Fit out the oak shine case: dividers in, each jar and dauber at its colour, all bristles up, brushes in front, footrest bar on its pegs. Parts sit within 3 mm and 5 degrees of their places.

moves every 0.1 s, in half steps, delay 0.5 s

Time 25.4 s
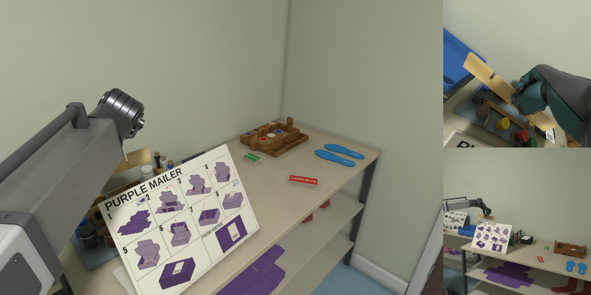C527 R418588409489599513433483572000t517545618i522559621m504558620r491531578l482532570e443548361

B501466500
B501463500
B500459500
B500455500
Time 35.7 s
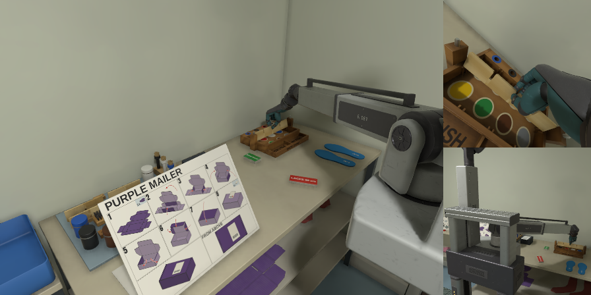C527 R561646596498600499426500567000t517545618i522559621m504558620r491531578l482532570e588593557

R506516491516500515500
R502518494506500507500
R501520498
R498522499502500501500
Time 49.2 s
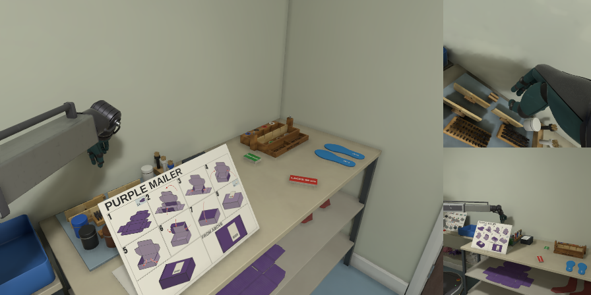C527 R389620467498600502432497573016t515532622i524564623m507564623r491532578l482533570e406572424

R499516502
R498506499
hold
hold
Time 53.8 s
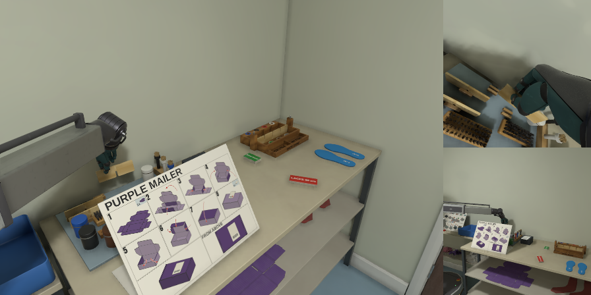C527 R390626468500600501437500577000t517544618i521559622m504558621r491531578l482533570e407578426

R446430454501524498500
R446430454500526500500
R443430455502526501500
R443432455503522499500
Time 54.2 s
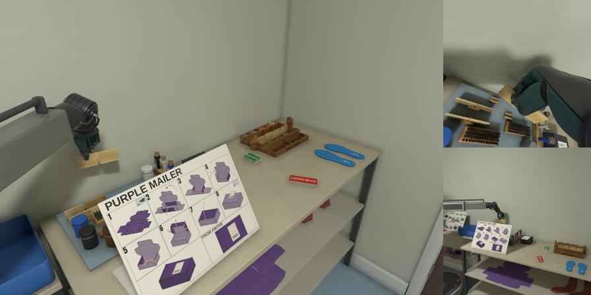C527 R381607459500600503453498588000t517544618i521559622m504558621r491531578l482533570e395562413

R446432454503518499500
R446436454502520501500
R447444456500522500500
R456460465500522500500
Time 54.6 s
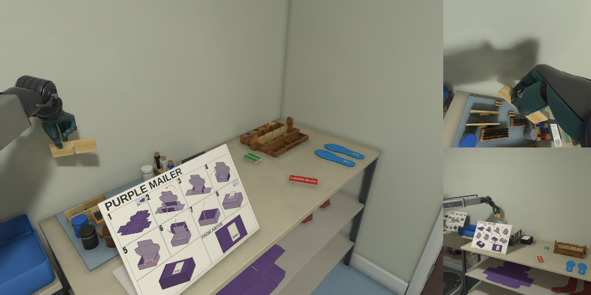C527 R367589447501600504473496596000t517544618i521559622m504558621r491531578l482533570e377545395

R468480474502522501500
R478498484500514500500
R488510493500506500500
R496512500500502500500
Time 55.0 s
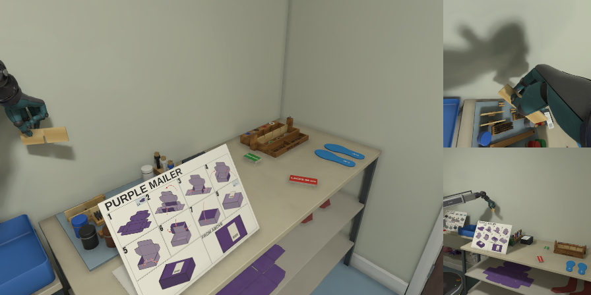C527 R357576438502600506487494599000t517544618i521559622m504558621r491531578l482533570e367536386

R497506501
hold
hold
hold
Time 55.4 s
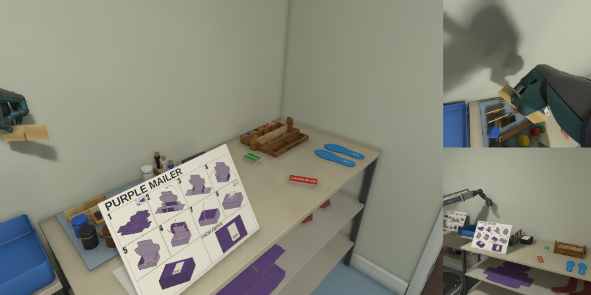C527 R351571433502600506500494600000t517544618i521559622m504558621r491531578l482533570e357531379

hold
R499504502
hold
R499504502
R499504502
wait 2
B497499500
B489498500
B478496499
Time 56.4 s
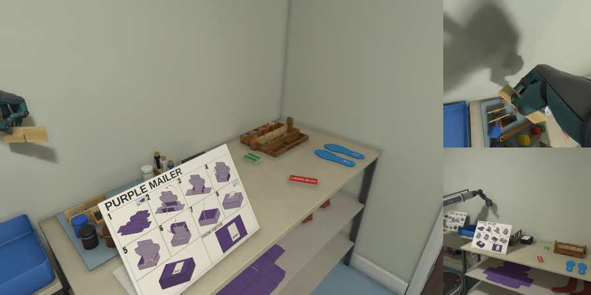C527 R351572432502600507500493600000t517544618i521559622m504558621r491531578l482533570e356532378

B467493499
B457491499
B449490499
B444489499
B440488499
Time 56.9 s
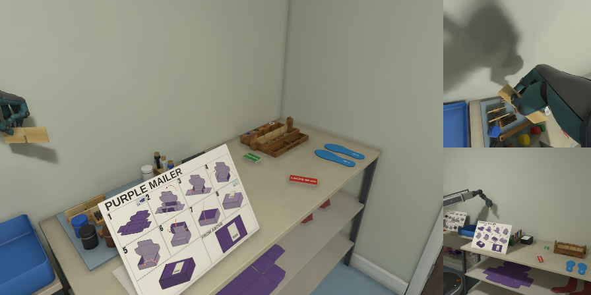C527 R352573432503600506500494600000t517544618i521559622m504558621r491531578l482533570e358532377

B438487498
B438487498
B441488499
B446490499
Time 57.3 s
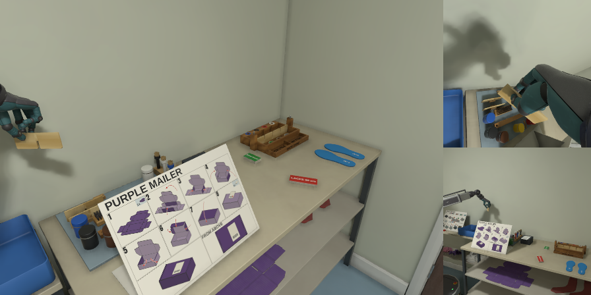C527 R368573421503600506501494600000t517544618i521559622m504558621r491531578l482533570e374532366

B453491499
B462492499
B473494499
B484497500
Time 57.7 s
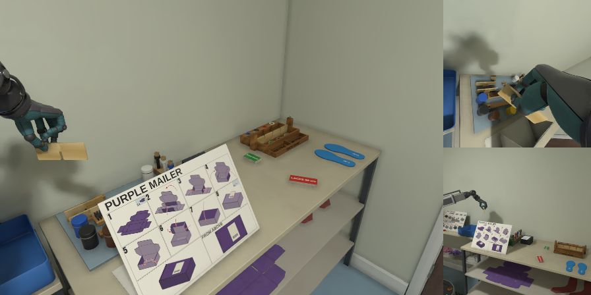C527 R391572404502600507501493600000t517544618i521559622m504558621r491531578l482533570e397532350

B494499500
B499497500
B500493500
B500488500
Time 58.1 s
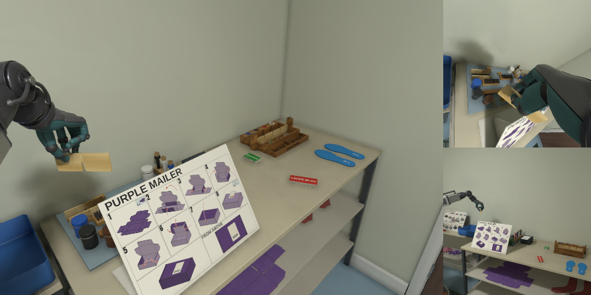C527 R409572391502600507501493600000t517544618i521559622m504558621r491531578l482533570e414533337

B501484500
B501480500
B500476500
B500471500
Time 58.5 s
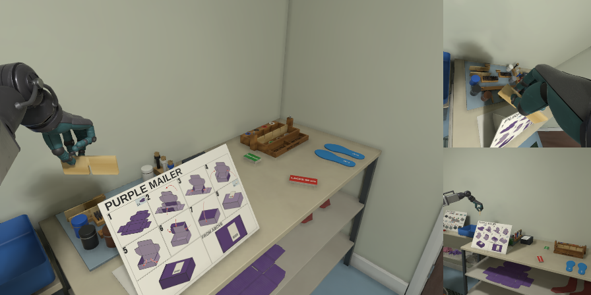C527 R412572390503600507501493600000t517544618i521559622m504558621r491531578l482533570e419533336

B500467500
B500463500
B501460501
B501457501
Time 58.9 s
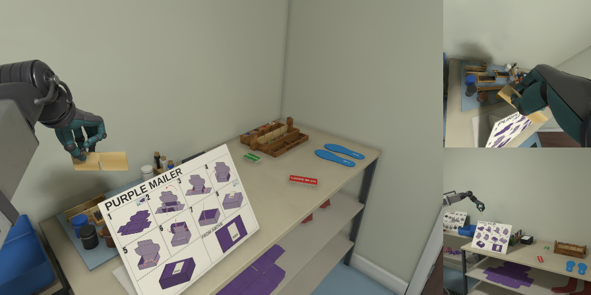C527 R418572394502600507501493600000t517544618i521559622m504558621r491531578l482533570e423532340

B500453500
B500449500
B500447500
B500444500
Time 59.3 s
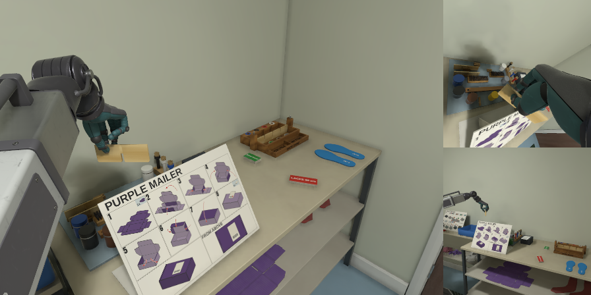C527 R428572403502600507501493600000t517544618i521559622m504558621r491531578l482533570e434532349

B501441501
B501439501
B500437500
B500435500
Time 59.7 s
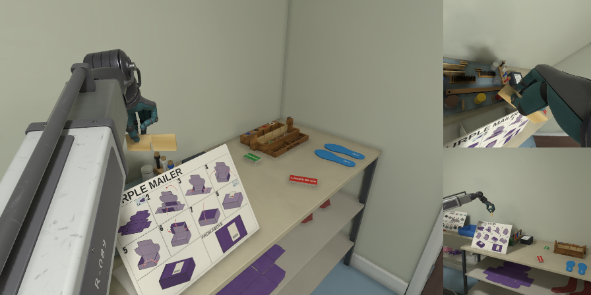C527 R443572417502600507501493600000t517544618i521559622m504558621r491531578l482533570e449532363

B501434501
B501432501
B501431500
B500431500
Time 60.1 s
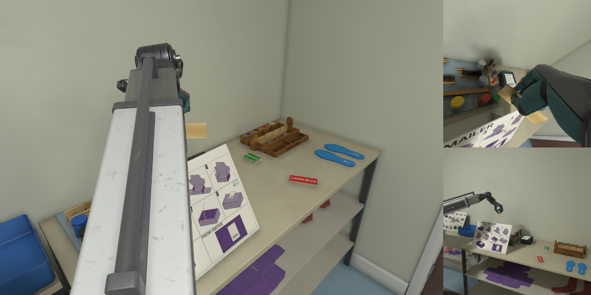C527 R462572435502600507501493600000t517544618i521559622m504558621r491531578l482533570e468532381

B500430501
B501430501
B501430500
B500430500
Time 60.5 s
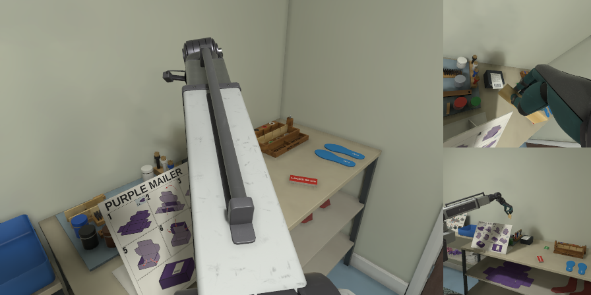C527 R484572455502600507501493600000t517544618i521559622m504558621r491531578l482533570e489532401

B500431501
B501431501
B501433500
B500435500
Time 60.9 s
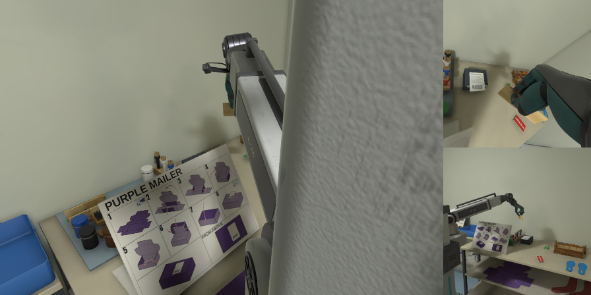C527 R510572479502600507501493600000t517544618i521559622m504558621r491531578l482533570e518532427

B500437500
B500438500
B501440501
B501443501
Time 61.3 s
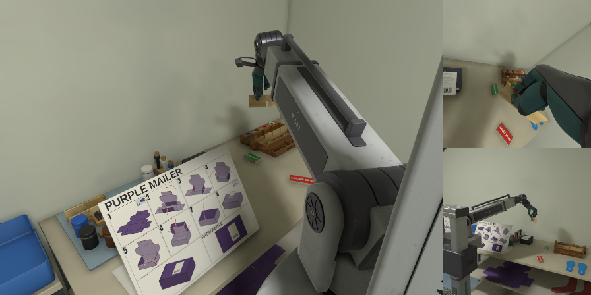C527 R530573499502600506501494600000t517544618i521559622m504558621r491531578l482533570e534531440

B500446500
B500449500
B501452500
B501455500
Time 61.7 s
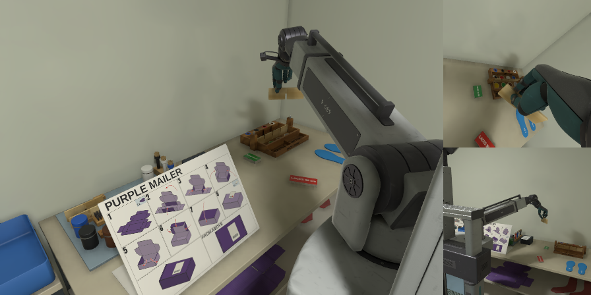C527 R550573517502600506501494600000t517544618i521559622m504558621r491531578l482533570e554531458

B500458501
B500462501
B500466500
B500470500
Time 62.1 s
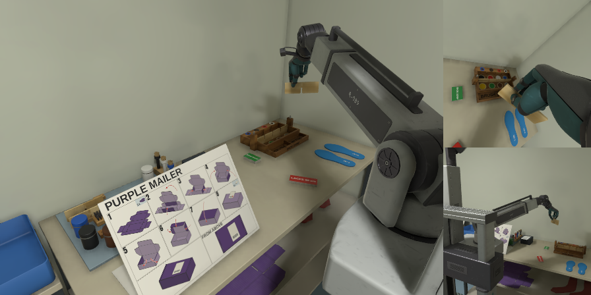C527 R570573535502600506500494600000t517544618i521559622m504558621r491531578l482533570e573532482

B500474500
B500478500
B500483500
B501489501
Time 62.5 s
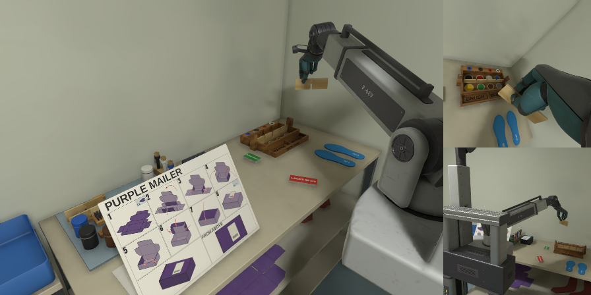C527 R582572546502600507500493600000t517544618i521559622m504558621r491531578l482533570e583532491

B500492501
hold
hold
hold
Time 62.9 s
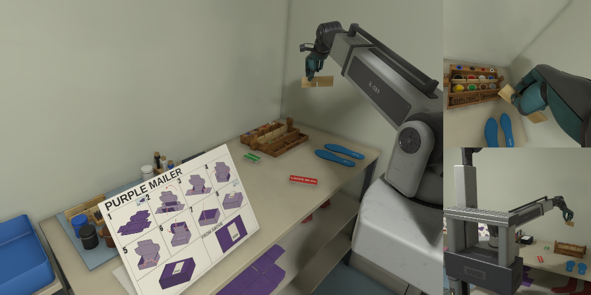C527 R589573554503600507500493600000t517544618i521559622m504558621r491531578l482533570e593532499

hold
hold
R499500502 B500498500
B503490500
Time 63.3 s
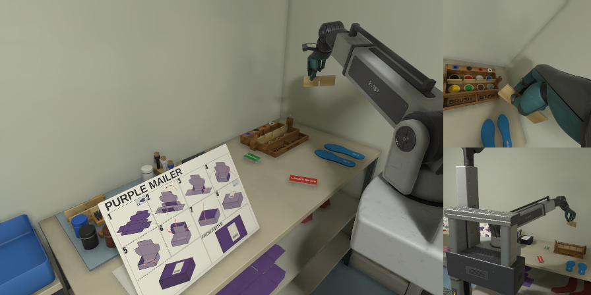C527 R593573557502600506500494600000t517544618i521559622m504558621r491531578l482533570e598532502

B506477499
B508468499
B508470499
B505482499
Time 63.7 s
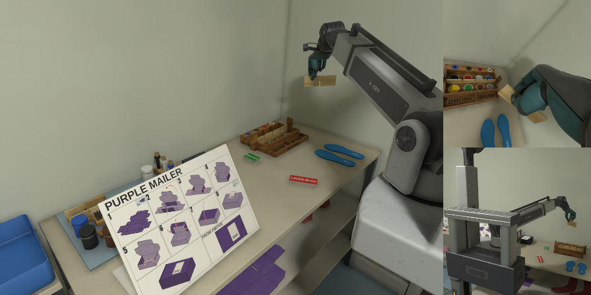C527 R593573557502600507500493600000t517544618i521559622m504558621r491531578l482533570e599532502

hold
hold
hold
hold
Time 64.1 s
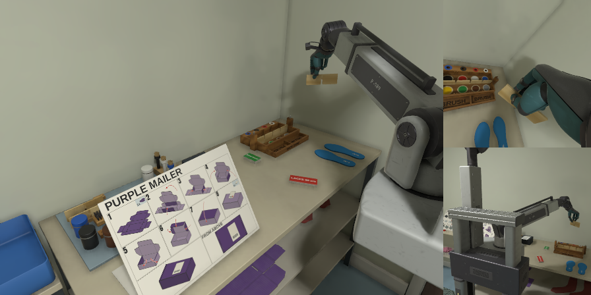C527 R598573564502600507500493600000t517544618i521559622m504558621r491531578l482533570e604532510

hold
hold
hold
R490508504500502500500
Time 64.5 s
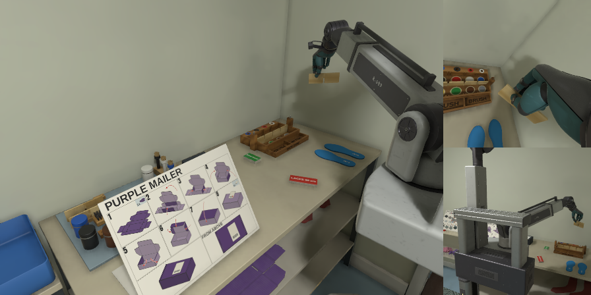C527 R601572568502600507500493600000t517544618i521559622m504558621r491531578l482533570e606532514

R481520509499506502500
R468532515497512501500
R456544519497516501500
R445558523497520503500
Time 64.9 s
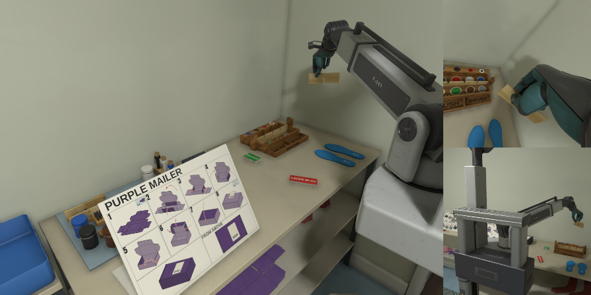C527 R601573568502600507500493600000t517544618i521559622m504558621r491531578l482533570e606532514

R437568528496522505500
R431574530496524505500
R430574529497526503500
R430574529497526503500
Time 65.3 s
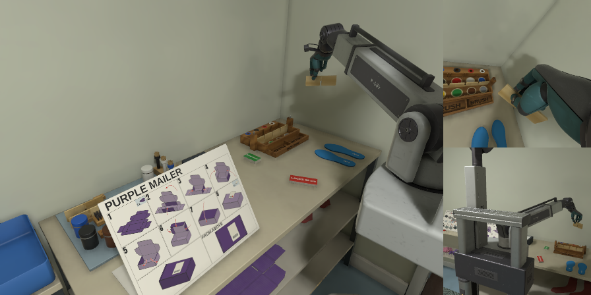C527 R597577570502600505505494600000t517544618i521559622m504558621r491531578l482533570e602535516

R431574530496526505500
R431574530496524505500
R431576530496524505500
R432576528496522505500
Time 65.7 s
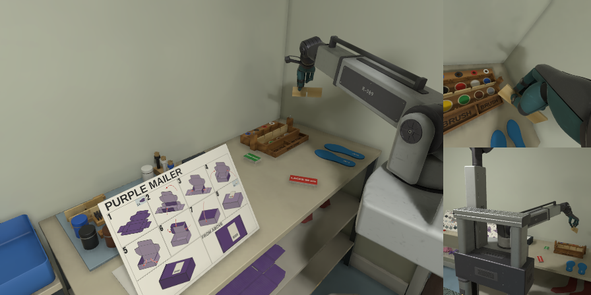C527 R584591576499600502522498597000t517544618i521559622m504558621r491531578l482533570e588546523

R432574528497518503500
R435576527498518504500
R442576526498520504500
R453566520497522503500
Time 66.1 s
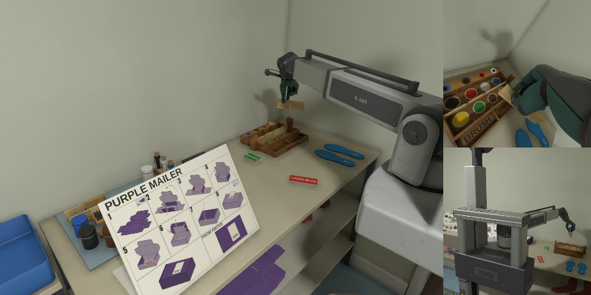C527 R568608582496600499541502591000t517544618i521559622m504558621r491531578l482533570e571559533

R466556514496520505500
R479542509498512504500
R491528505
R497514501
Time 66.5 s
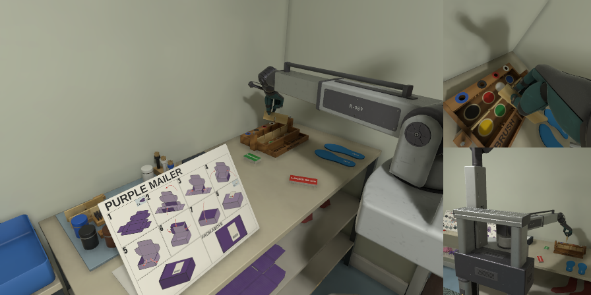C527 R553625588493600498555506583000t517544618i521559622m504558621r491531578l482533570e555573542

hold
hold
hold
hold
